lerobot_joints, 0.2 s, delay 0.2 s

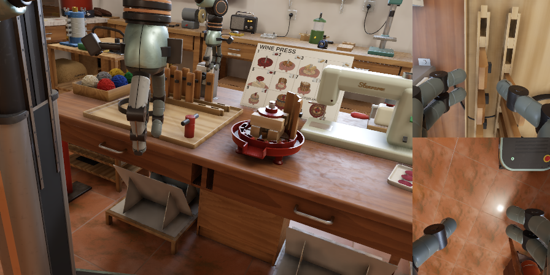R joints -30 7 138 0 -108 -89, 246 -270 279, 0 -9 -100, -5 99 -9, 54, tips 0 -36 145, 12 35 146, -12 35 146. L joints -8 57 55 66 -65 34, 300 682 181, 0 0 -100, -40 -92 0, 33, tips 0 26 146, 12 -24 146, -12 -24 146. Torso joints 945. Base. Camera 345 -691 470, -3 91 -41, 99 6 8
{"right_j1.pos": -30.1, "right_j2.pos": 6.6, "right_j3.pos": 138.1, "right_j4.pos": 0.5, "right_j5.pos": -108.1, "right_j6.pos": -89.4, "right_grip.pos": 43, "right_thumb_x.pos": 0.0, "right_thumb_y.pos": -36.3, "right_thumb_z.pos": 145.2, "right_index_x.pos": 11.5, "right_index_y.pos": 35.2, "right_index_z.pos": 146.4, "right_middle_x.pos": -11.5, "right_middle_y.pos": 35.2, "right_middle_z.pos": 146.4, "left_j1.pos": -7.8, "left_j2.pos": 57.3, "left_j3.pos": 55.0, "left_j4.pos": 66.5, "left_j5.pos": -65.3, "left_j6.pos": 34.2, "left_grip.pos": 26, "left_thumb_x.pos": 0.0, "left_thumb_y.pos": 25.7, "left_thumb_z.pos": 145.6, "left_index_x.pos": 11.5, "left_index_y.pos": -24.4, "left_index_z.pos": 146.3, "left_middle_x.pos": -11.5, "left_middle_y.pos": -24.3, "left_middle_z.pos": 146.4, "t1.pos": 945.0, "forward.pos": 0.0, "left.pos": 0.0, "turn_left.pos": 0.0}

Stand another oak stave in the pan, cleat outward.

{"right_j1.pos": -30.1, "right_j2.pos": 6.6, "right_j3.pos": 138.1, "right_j4.pos": 0.4, "right_j5.pos": -108.1, "right_j6.pos": -89.4, "right_grip.pos": 44, "right_thumb_x.pos": 0.0, "right_thumb_y.pos": -36.7, "right_thumb_z.pos": 145.4, "right_index_x.pos": 11.5, "right_index_y.pos": 35.5, "right_index_z.pos": 146.4, "right_middle_x.pos": -11.5, "right_middle_y.pos": 35.5, "right_middle_z.pos": 146.4, "left_j1.pos": -7.9, "left_j2.pos": 57.3, "left_j3.pos": 55.4, "left_j4.pos": 66.4, "left_j5.pos": -65.4, "left_j6.pos": 34.6, "left_grip.pos": 26, "left_thumb_x.pos": 0.0, "left_thumb_y.pos": 25.1, "left_thumb_z.pos": 145.7, "left_index_x.pos": 11.5, "left_index_y.pos": -24.5, "left_index_z.pos": 146.3, "left_middle_x.pos": -11.5, "left_middle_y.pos": -24.4, "left_middle_z.pos": 146.4, "t1.pos": 945.0, "forward.pos": 0.0, "left.pos": -0.1, "turn_left.pos": 0.0}
